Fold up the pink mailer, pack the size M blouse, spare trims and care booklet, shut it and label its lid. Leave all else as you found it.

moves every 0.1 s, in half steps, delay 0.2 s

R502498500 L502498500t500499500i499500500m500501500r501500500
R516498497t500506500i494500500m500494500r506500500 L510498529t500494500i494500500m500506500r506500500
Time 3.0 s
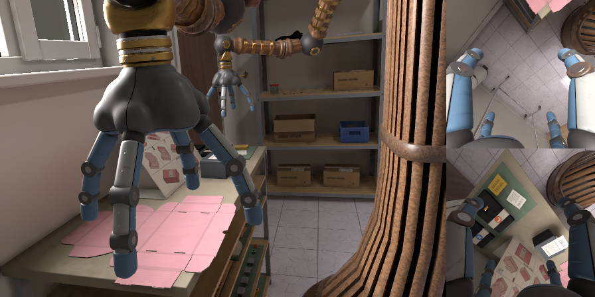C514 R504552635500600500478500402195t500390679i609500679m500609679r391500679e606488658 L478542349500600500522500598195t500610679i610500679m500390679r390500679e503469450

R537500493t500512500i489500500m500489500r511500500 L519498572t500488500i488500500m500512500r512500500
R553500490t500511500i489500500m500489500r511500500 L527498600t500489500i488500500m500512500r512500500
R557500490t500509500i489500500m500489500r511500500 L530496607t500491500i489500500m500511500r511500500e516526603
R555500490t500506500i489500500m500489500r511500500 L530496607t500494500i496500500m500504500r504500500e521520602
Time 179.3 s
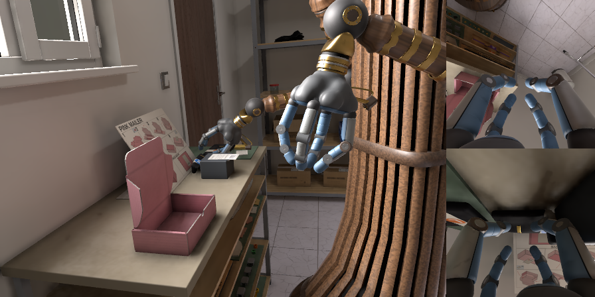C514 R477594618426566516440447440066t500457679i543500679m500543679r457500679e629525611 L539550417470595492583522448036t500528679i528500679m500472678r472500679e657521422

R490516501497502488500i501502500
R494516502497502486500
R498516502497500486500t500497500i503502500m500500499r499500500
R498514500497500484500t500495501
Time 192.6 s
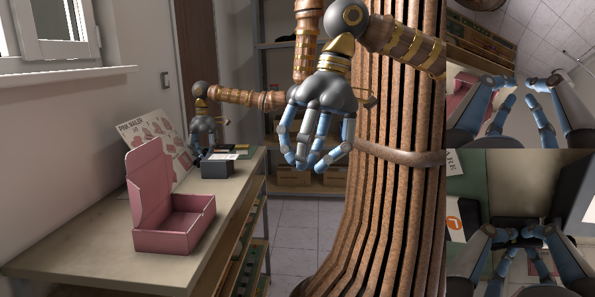C514 R473596617496600500419497441030t500479677i520495675m498529675r477505677e574539585 L539551416470595492583522448036t500528679i528500679m500472678r472500679e657521422

R502470500
R502484500t499517489i485508491m503489495r525482484
hold
hold
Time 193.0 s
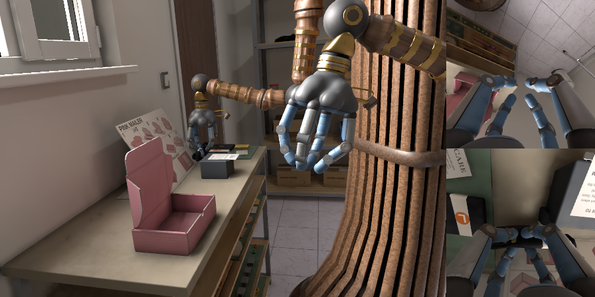C514 R473590617496600501419497441030t500479677i519495675m497529675r477503677e573539584 L539551416470595492583522448036t500528679i528500679m500472678r472500679e657521422

hold
Rt499518489
Rt499518489
Rt499518489m504489495
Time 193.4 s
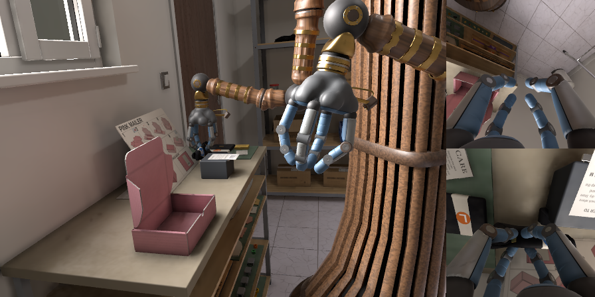C514 R473590617496600501419497441031t500478677i519495675m497529675r477503677e573538584 L539551416470595492583522448036t500528679i528500679m500472678r472500679e657521422

Rt499517489i486508492
Rt498518489m504490495
Rt498518489
Rt498518489
R502490502500500502500t498518489r526483483
R502474506500500506500t498518488i487509492
R503462510501500510500t498518489
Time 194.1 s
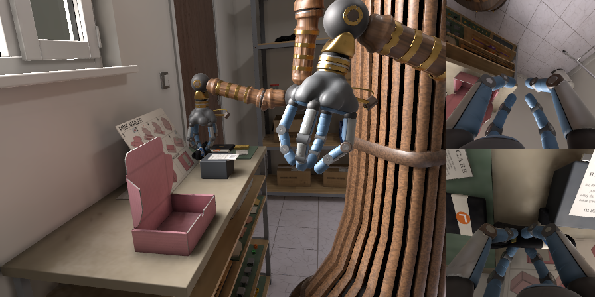C514 R473589617495600501419496441031t500479677i519495675m497529675r477503677e574539584 L539551416470595492583522448036t500528679i528500679m500472678r472500679e657521422

R507454511501500512500t498518489m505490496
R509450509501500514500t498518489i487509493
R512446507501500514500t498518489
R514444503501500514500t498518489
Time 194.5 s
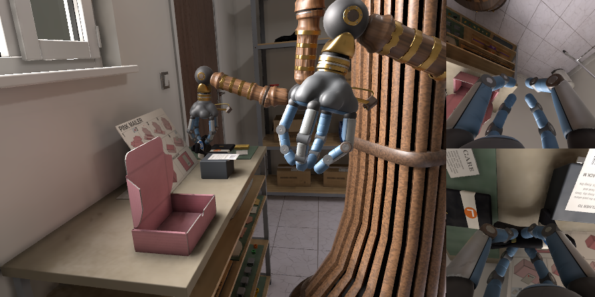C514 R474579619486599502420490441031t500479677i519495675m498529675r477503677e579539588 L539551416470595492583522448036t500528679i528500679m500472678r472500679e657521422

R518444499503500514500t498518489
R523444494503500514500t498518489i488509493
R527446488501500514500t498518489
R523456490499500512500t498518488
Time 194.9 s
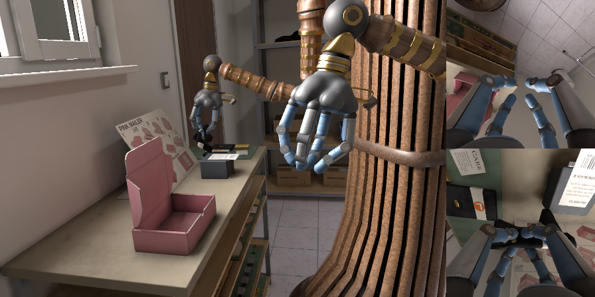C514 R477567619476597504421483441031t500479677i519495675m498529675r477503677e588538595 L539551416470595492583522448036t500528679i528500679m500472678r472500679e657521422

R512478495t497518488
Rt497518488
Rt497518488
Rt497518489
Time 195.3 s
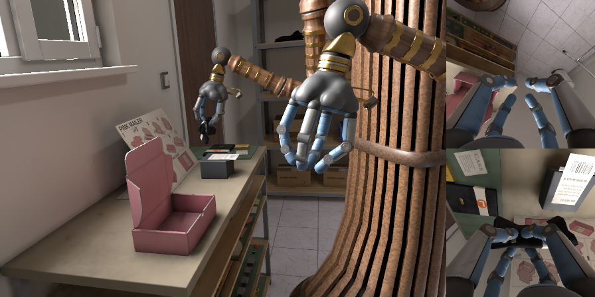C514 R480562617471596504422479441031t500479677i519495675m498529676r477503677e593537598 L539551416470595492583522448036t500528679i528500679m500472678r472500679e657521422

R505498484500502500500t497518489i489510494e507498511
R512496451500506502500t497518489
R518494423500508502500t497518489
R518494415500510504500t497518489
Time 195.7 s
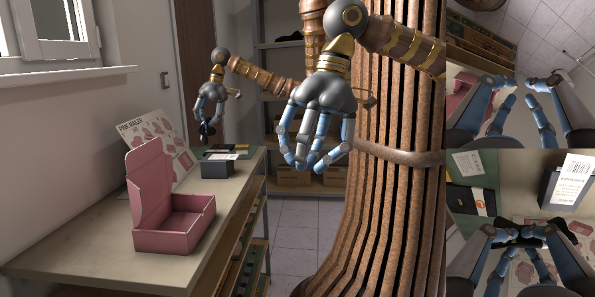C514 R480562612471595505421479442031t500479677i519495675m498529676r477503677e596537600 L539551416470595492583522448036t500528679i528500679m500472678r472500679e657521422

R516496413500510504500t497518489
R512496413500510502500t497518489
R508496412500508502500t497518489
R505498408t497518489
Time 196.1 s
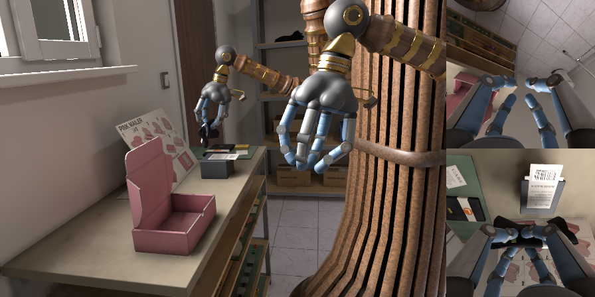C514 R483561593469595508417477449031t500479677i519495675m498529676r477503677e599536602 L539551416470595492583522448036t500528679i528500679m500472678r472500679e657521422

R503500406498502500500t497518489
R501500404t497518489
R497500404t497518489
R497500404500498502500t497518489
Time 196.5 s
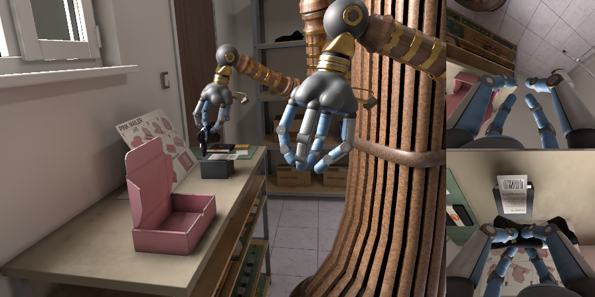C514 R483561572468594509416477451031t500479677i519495675m498529676r477503677e594537598 L539551416470595492583522448036t500528679i528500679m500472678r472500679e657521422

R497500404t497518488
R499500406t497518488
R497500406t497518488
R493502407t497518489i490511494m505490496
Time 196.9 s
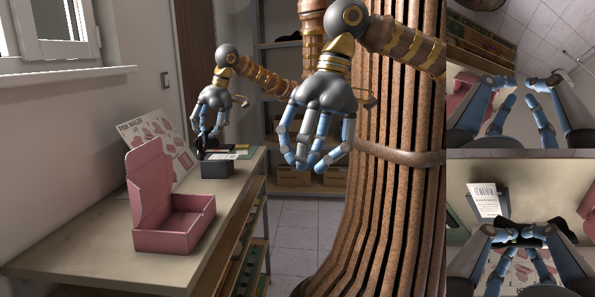C514 R482561551468594510417476450031t500479676i519495675m498529676r477503677e587539590 L539551416470595492583522448036t500528679i528500679m500472678r472500679e657521422

R491504411t497518489
R488504415498500500500t497518489
R484504417496500498500t497518489
R482506418t497518489
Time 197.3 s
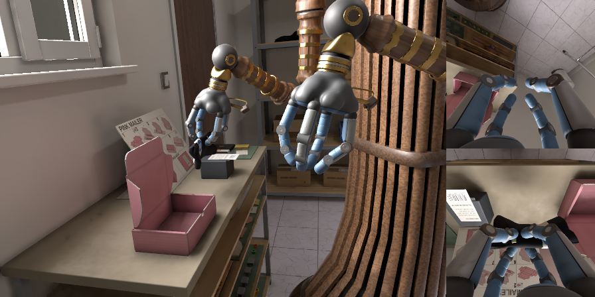C514 R479562530468594510416477450031t500479676i519495675m498529676r477503677e579539579 L539551416470595492583522448036t500528679i528500679m500472678r472500679e657521422

R482506418498500498500t497518489
R484506419t497518489
R482504418498498498500t497518489i490511495
R482504418t497518489
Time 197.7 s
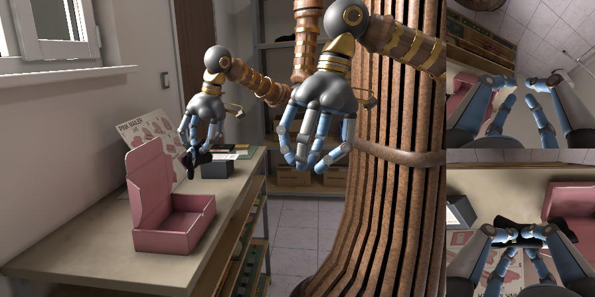C514 R475564512470595509416478451031t500479677i519495675m498529676r477503677e570537567 L539551416470595492583522448036t500528679i528500679m500472678r472500679e657521422

R482506420496500498500t497518489e470482438
R483508425t497518489
R485508429496500498500t497519488
R484510439t497519489
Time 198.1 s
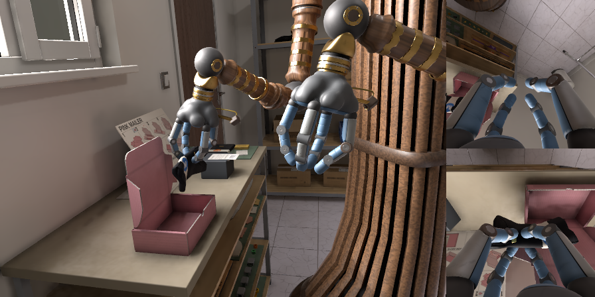C514 R470566494472596508415479451031t500479677i519496676m498529676r477503677e563534554 L539551416470595492583522448036t500528679i528500679m500472678r472500679e657521422

R486512445498498498500t497518489
R488514451496498496500t497518489
R487516455496500496500t497518489
R487516455496500496500t497518489
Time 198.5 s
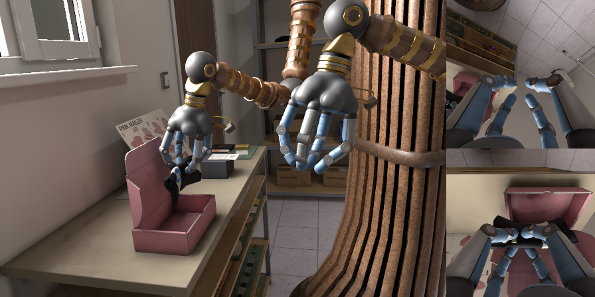C514 R467570481475596507415481451031t500479677i519496676m498529676r477503677e558529545 L539551416470595492583522448036t500528679i528500679m500472678r472500679e657521422

R493512463t497518489
R497504482t497518489
Rt497519488
Rt497519488i491511495r527483483
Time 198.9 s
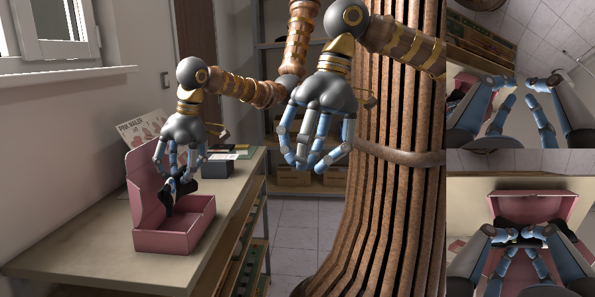C514 R464573473477597507415483451031t500479677i519496676m498529676r477503677e554526539 L539551415470595492583522448036t500528679i528500679m500472678r472500679e658521422

Rt497518488
Rt497518488
Rt497518489
R500496504t497518489 L502498502
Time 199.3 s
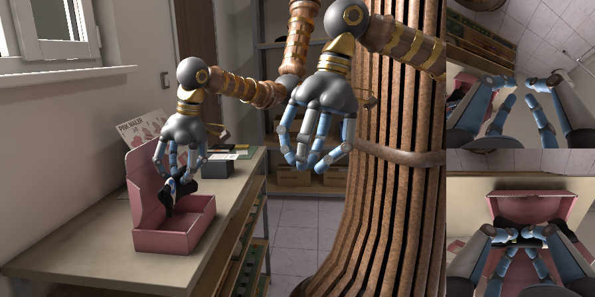C514 R465573473476597506415482451031t500479677i519496676m498529676r477503677e554527540 L539551416470595492583522448036t500528679i528500679m500472678r472500679e658521422

Rt497518489
Rt497518488
Rt497518488
Rt497518488
R504500502t497518488
R510518503500500498500t497518488
R516540501500502496500t497518488
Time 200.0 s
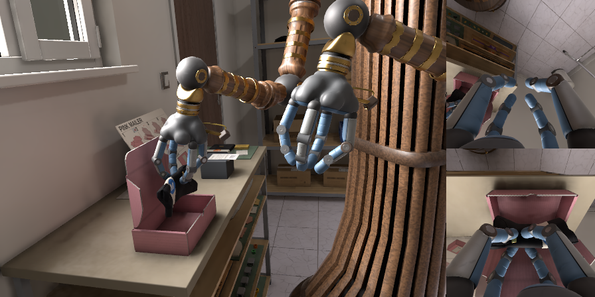C514 R464572473476597506415482451031t500479676i519496676m498529676r477503677e555527540 L539551416470595492583522448036t500528679i528500679m500472678r472500679e658521422

R520552497500502494500t497518488
R522554496499500492500t497518488
R520550497497500492500t497518488
R514544501t497518488
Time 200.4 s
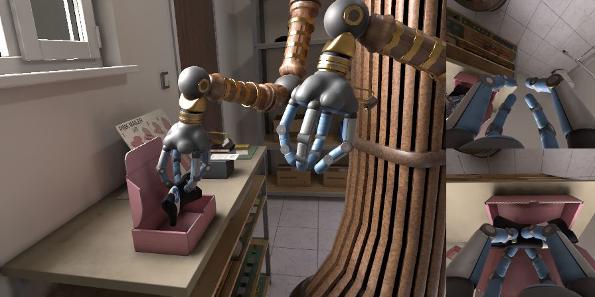C514 R468582472480598507414486451031t500479676i519496676m498529676r477503677e555527540 L539551416470595492583522448036t500528679i528500679m500472678r472500679e658521422

R506534502498500498500t497518488
R500524502t497519488
R490518505t497519488
R483516509t497518488
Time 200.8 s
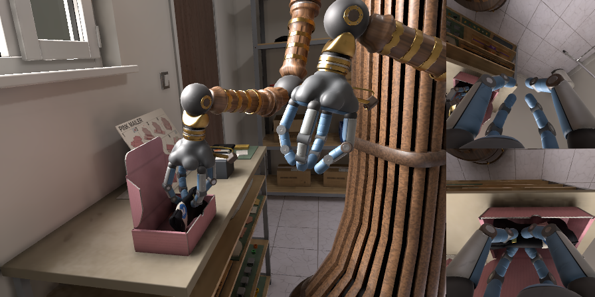C514 R470591472484598506413488452031t500479676i519496676m498529676r477503677e556527541 L539551416470595492583522448036t500528679i528500679m500472678r472500679e658521422

R477516508500500502500t497519488i492511496
R475522510500500504500t497519488m506491496r527484482
R475528508502498504500t497520487
R473524510502500504500t497518488
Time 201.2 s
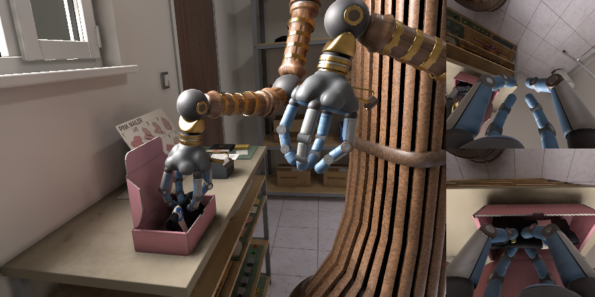C514 R465594473482598505413487452030t500479676i519496675m498529675r476503677e554527541 L539550416470595492583522448036t500528679i528500679m500472678r472500679e657521422

R475512508502500504500t497518489
R481510509502500506500t497518489
R485506507500500506500t497518489
R489506509500500506500t497518489
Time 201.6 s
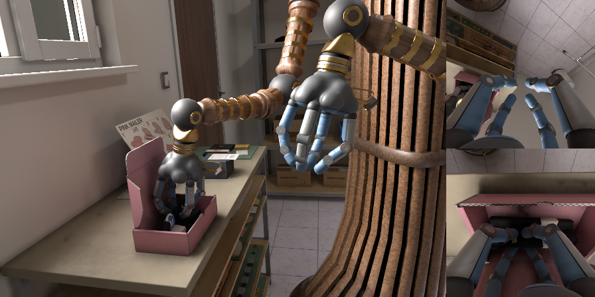C514 R460599475480598507414486451030t500479676i520496676m498529676r477503677e551526540 L539551415470595492583522448036t500528679i528500679m500472678r472500679e658521422

R491504507t497518489
Rt497518489
Rt497518489
Rt497517489
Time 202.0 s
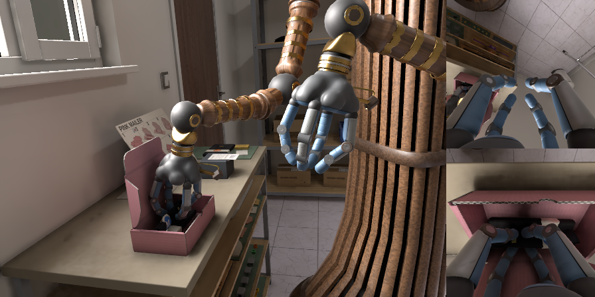C514 R458600475477597506414483451030t500480676i520496676m498529676r476503677e551526540 L539551416470595492583522448036t500528679i528500679m500472678r472500679e658521422

Rt498514492i492506497m504492497r524489486
R500502502t499506497i497504499m501497499r509496496
R500500498504500504500t500499500i501500500m500501500r499500500
R502498498504500506500m500501500
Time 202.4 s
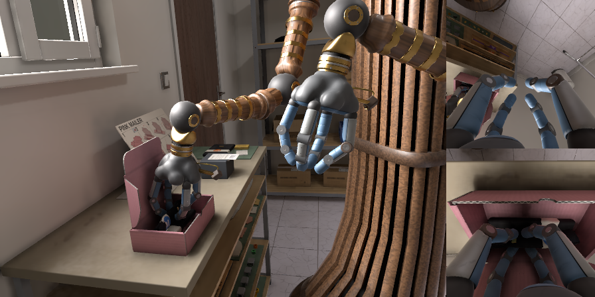C514 R457600475477597506414483451031t500480676i520496676m498530676r476504678e551526540 L539551416470595492583522448036t500528679i528500679m500472678r472500679e657521422

R506500498t500500499i500501500m501499499r501499499
R508500501502500504500t500499500i501501500m501499499r502498499
R510498501502500504500t500498500i503500500m501501499r500498499
R510496501500500502500t500488502i513501502m502509501r492497500
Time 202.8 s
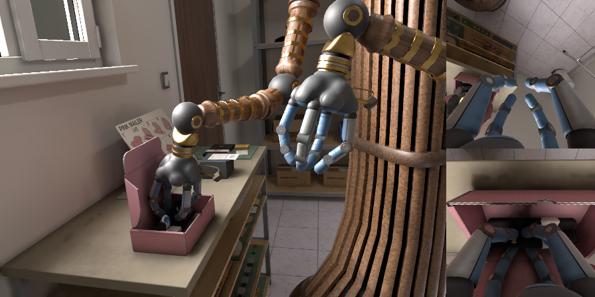C514 R458600475475596508415482451033t500479675i520496676m497531676r473505678e552526540 L539551416470595492583522448036t500528679i528500679m500472678r472500679e657521422

R508498501498500498500t500489503i510503503m503507502r495495500
R506498500498500496500t500484502i512503502m502512502r489495499
R508498501498500494500t500486503i507503502m501506502r492496500
R508500501498500494500t500481502i513502501m500510501r486497500
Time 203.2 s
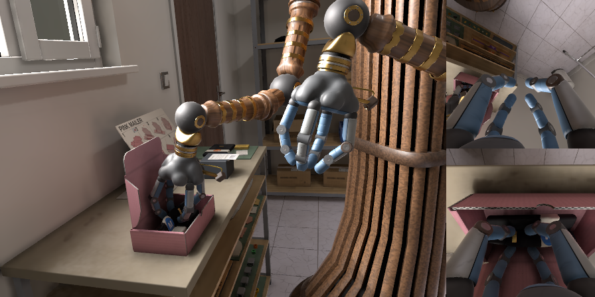C514 R459600474475597508415482451051t500469677i531498678m500539678r467501678e552526541 L539551416470595492583522448036t500528679i528500679m500472678r472500679e658521422

R508502501499502492500t500484502i508501501m500506501r491498501
R508504503499500492500t500480501i512501500m501511500r492501500
R508504503496500494500t500478500i516500500m501513500r492501500
Rt500474500i523500500m501519500r488501501
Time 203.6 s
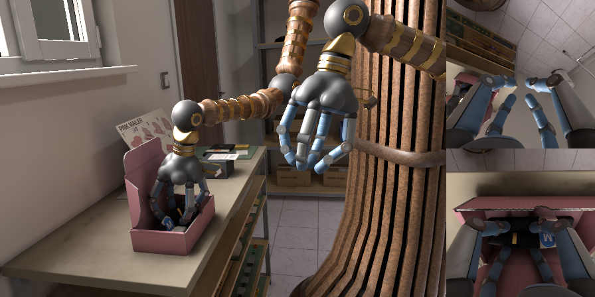C514 R461599473481598507414486451076t500453678i541500678m499549679r454499678e551525539 L539551416470595492583522448036t500528679i528500679m500472678r472500679e658521422

Rt500477499i525500500m501519500r487501501
Rt500496501i524500501m500510500
Rt500509501i520501501m500502500r495500500
Rt500513501i514500501m500497500
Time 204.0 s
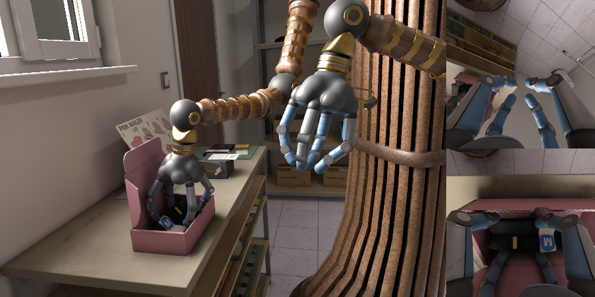C514 R461599474482598505414487452122t500426678i561500677m500568679r442500679e551526540 L539551416470595492583522448036t500528679i528500679m500472678r472500679e658521422

R502504502502500500500m500497500
Ri506501502m500497500
R502502504t500508498i490500500m500486498r514500497
R502498504t500519496i471500496m500471494r529500492
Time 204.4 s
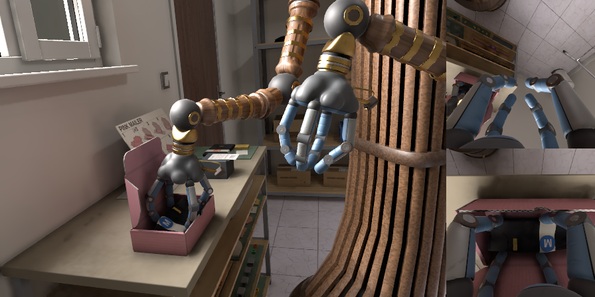C514 R461599473482598505414487451110t500438679i568500677m500567679r440500679e551526540 L539551416470595492583522448036t500528679i528500679m500472678r472500679e657521422

R500492504t500528492i457499488m500458487r541500485
R498482502t500496501i500500501m500502501r490500502
R498476500t500486504i515500505m500517505
R500478498t500482505
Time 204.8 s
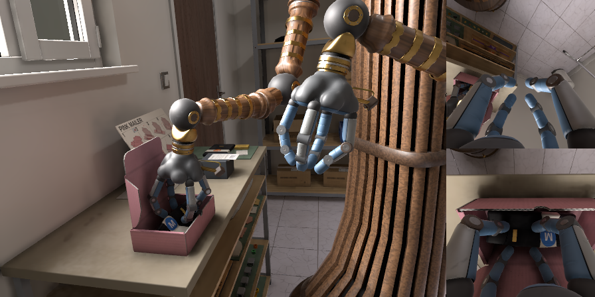C514 R461598473482598506414487451058t500459674i537500672m500536672r470500670e551525540 L539551416470595492583522448036t500528679i528500679m500472678r472500679e658521422

hold
R502496502
hold
R502498502
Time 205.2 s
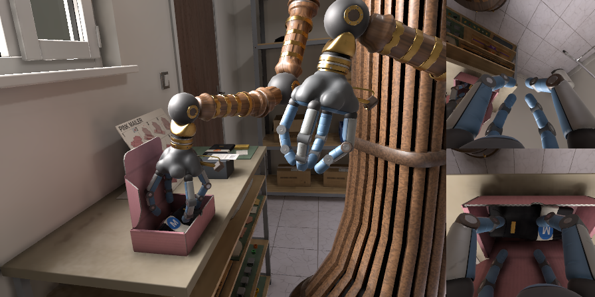C514 R461595473482598506414487451099t500441679i559500679m500559679r441500679e551525539 L539551416470595492583522448036t500528679i528500679m500472678r472500679e658521422

R502494500 L502498506
R500488498t500502500i498500500m500498500r502500500 L499498508
R498488498500500502500t500503499i495500499m500496499r504500499
R496492498t500510498i486500497m500486497r514500497
R496494498500500502500t500503500i496500500m500497500r503500500 L502498504
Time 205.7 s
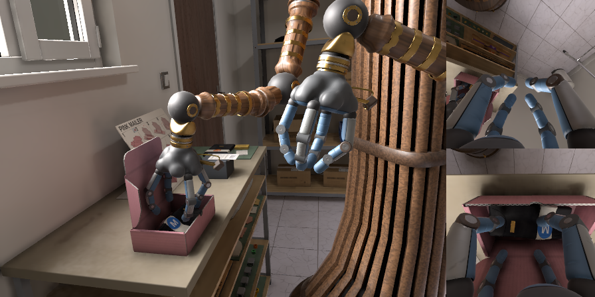C514 R460593472482598506414487451096t500442679i557500679m500558679r443500679e551525539 L539550416470595492583522448036t500528679i528500679m500472678r472500679e657521422

R496494498t500504500i494500500m500495500r505500500
R498496500500500502500t500511497i485500496m500485496r515500496
R496496500t500503501i497500501m500497501r502500501
R496496498500500502500t500502502m500499502r501500502
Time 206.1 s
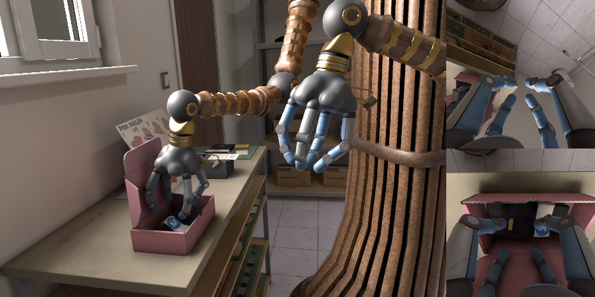C514 R459593472481598506414486451079t500450677i547500677m500549677r452500677e550524538 L539550416470595492583522448036t500528679i528500679m500472678r472500679e657521422

R496494498t500498502i501500502m500501502r499500502
R498496498500500502500t500511497i484500495m500485495r515500495
R498498500t500504500i496500500m500497500r503500500
R498498500500500502500t500503500m500499501r501500501
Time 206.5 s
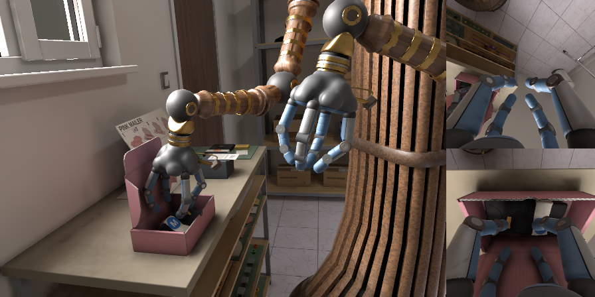C514 R458592471479598506414485451069t500454678i542500678m500543678r457500677e550524537 L539550416470595492583522448036t500528679i528500679m500472678r472500679e657521422

R496498500i502500502m500502502r497500502
R496500498t500509497i487500496m500487496r513500496
R496502498500500502500t500503501i497500501m500498501r502500501
R498500498t500502501i499500501m500498501r501500501
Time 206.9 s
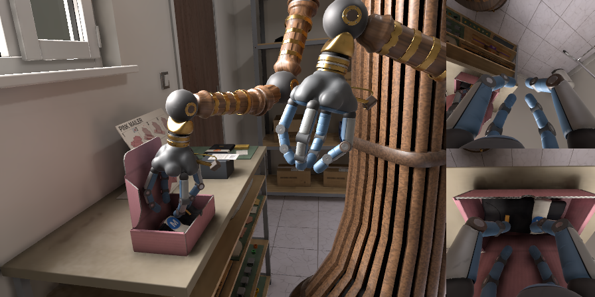C514 R457592470479597506414484451060t500459678i537500678m500539677r461500677e549523537 L539550416470595492583522448036t500528679i528500679m500472678r472500679e657521422

R498500498500500502500t500500502i501500503m500501503r499500503
R496500498t500504500m500497501r502500501
R496500500502500502500r504500500
R498500500i499500500r501500500
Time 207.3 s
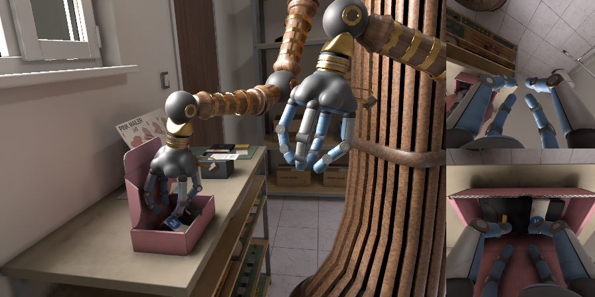C514 R456593469477597506414483451054t500462679i534500679m500536679r464500679e548523536 L539550416470595492583522448036t500528679i528500679m500472678r472500679e657521422

Rt500507498i489500496m500489496r511500496
R502500502t500513495i481500491m500480491r519500491
Rt500515493i477500489m500477489r523500489
Rt500496502i509500503m500508503r493500503
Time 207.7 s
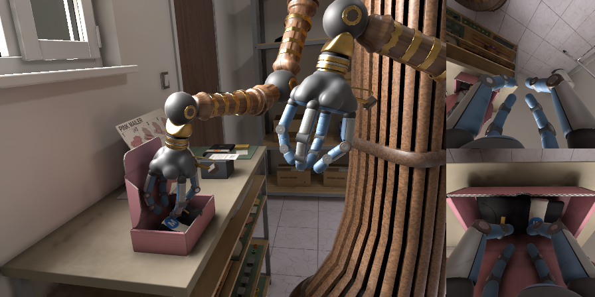C514 R456593469477597507414483451035t500470677i525500675m500525676r474500675e548522535 L539550416470595492583522448036t500528679i528500679m500472678r472500679e657521422

hold
Ri518500508r483500508
Rt500496502 L502498504
Rt500497502
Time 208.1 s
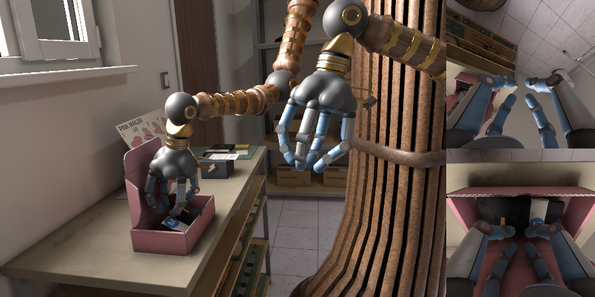C514 R456593469477597507414483451043t500468678i531500678m500531678r469500678e548522535 L539550416470595492583522448036t500528679i528500679m500472678r472500679e657521422

hold
hold
hold
hold
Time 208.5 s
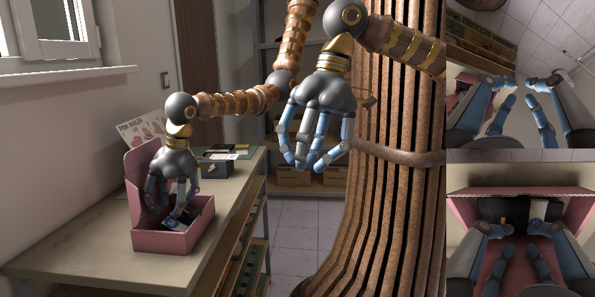C514 R456593469477597507414483451047t500466679i533500679m500533678r467500679e548522535 L539550417470595492583522448036t500528679i528500679m500472678r472500679e657521422

R510502501498498498500
R520504497496498494500
R522508498496500494500t500500499
R520512497498500494500t500501499
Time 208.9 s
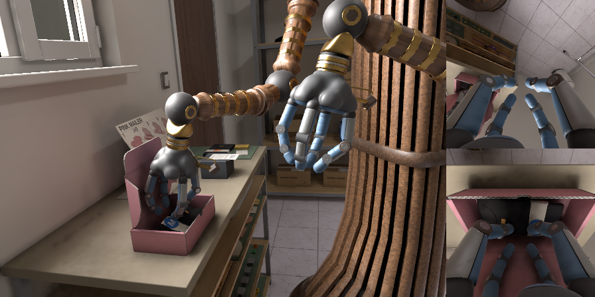C514 R458594468479598506414485451047t500466680i533500679m500533678r467500679e549523536 L539550417470595492583522448036t500528679i528500679m500472678r472500679e657521422

R518514497498500494500
R516510497498500496500
R514510499498500494500
R512514499497500492500
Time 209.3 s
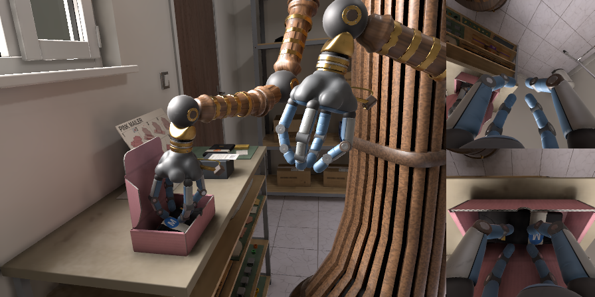C514 R461596467483598505414487451047t500466679i533500679m500533678r467501678e549523536 L539550417470595492583522448036t500528679i528500679m500472678r472500679e657521422

R510520501497500490500
R508524503497500488500m502500501r500498501
R506528504497500484500m503500501
R506532506495500482500m505500501
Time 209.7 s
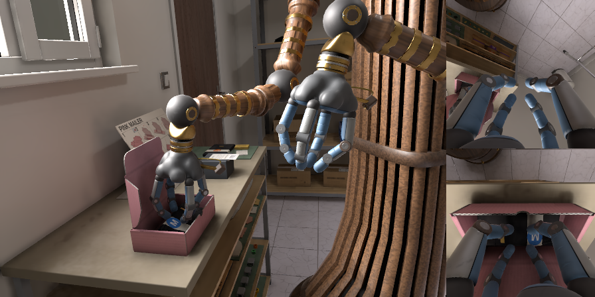C514 R462596466487599503413490452048t500466679i533500679m497534678r465502678e548522535 L539550417470595492583522448036t500528679i528500679m500472678r472500679e657521422

R504536506495498482500r503497502
R501540508495498484500m506500502r503496502
R501542508m506500502
R503544508m506502503r502497503
